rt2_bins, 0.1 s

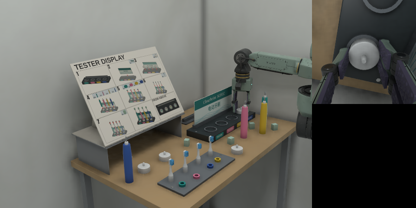R 662 -310 903, 0 0 -100, 96 26 0, 42. Base. Camera -83 1053 1442, 66 -69 -31, -73 -68 -4

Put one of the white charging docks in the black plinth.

0 128 128 128 128 128 128 128 128 128 128
